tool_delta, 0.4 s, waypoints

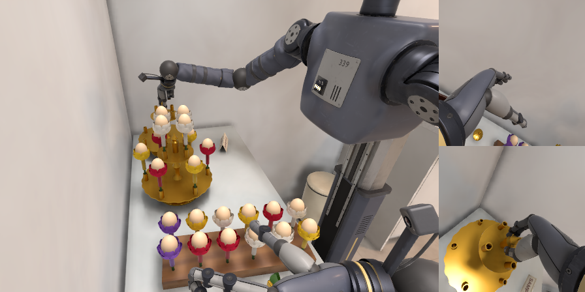R -242 461 1059, -1 100 0, -37 0 93, 20, tips 15 28 124, 24 64 126, 6 63 125, -10 43 55, -22 42 51. L 24 284 197, -74 16 65, 67 10 74, 96, tips 15 12 123, 21 -106 124, 4 -106 125, -13 -107 122, -28 -104 102. Base. Camera 691, 2 53 85, 100 -3 0

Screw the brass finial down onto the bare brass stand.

R501501497500499500506t500496500i500504500m500504500r500500500l501499501 L500500501 B500500500
